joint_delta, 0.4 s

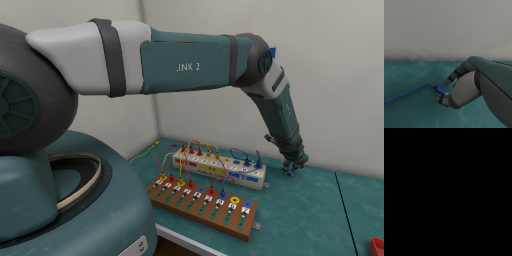R joints 7 84 58 -2 26, 779 -55 26, 12 25 -96, 89 -45 0, 14, tips 15 26 124, 16 67 125, 6 43 74. Torso joints 798. Base. Camera 62 -236 508, 64 66 -39, 70 -71 -6

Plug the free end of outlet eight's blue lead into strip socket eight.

R499530462507501501t500499500i500500500m500500500 B500500500
